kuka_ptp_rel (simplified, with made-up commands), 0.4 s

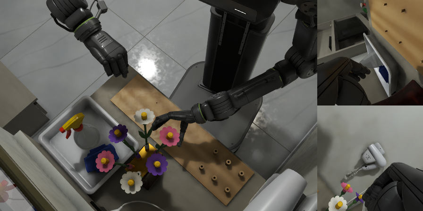R joints 69 68 -61 127 110 -42 -37, 433 -106 1200, 27 38 -88, 9 90 42, 0, tips 17 37 68, 15 40 105, 5 36 63, -8 34 55, -18 32 50. L joints -11 13 -31 104 36 -23 -106, 429 -1 865, 89 -8 -46, 8 100 0, 81, tips 13 9 104, 18 -88 105, 3 -88 105, -10 -88 102, -24 -88 85. Torso joints 835. Base. Camera 687 201 1912, -29 -25 -92, -52 85 -6

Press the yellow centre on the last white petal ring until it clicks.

R: PTP_REL {A1 0.93, A2 0.10, A3 -1.09, A4 -0.13, A5 0.37, A6 0.34, A7 -0.26}
L: PTP_REL {A1 -2.28, A2 0.19, A3 0.34, A4 2.47, A5 -1.27, A6 -0.47, A7 0.36}
